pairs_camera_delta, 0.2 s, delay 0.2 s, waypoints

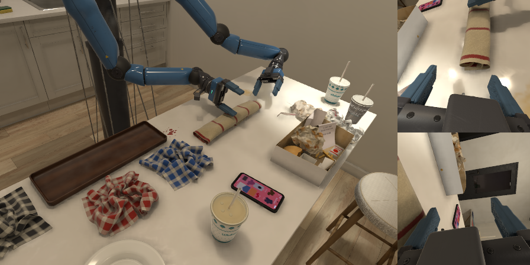R 147 -116 1008, 71 56 -42, 17 -72 -67, 94. L 308 -187 1199, -43 86 -29, -70 -11 71, 94. Base. Camera 1560, 9 -77 -63

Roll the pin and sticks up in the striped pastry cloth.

R: position x=+0 y=+3 z=+3 rotation rx=+0.0 ry=+0.0 rz=+0.1 | L: position x=+0 y=+0 z=+0 | base forward=+0 left=+0 turn_left=+0.0
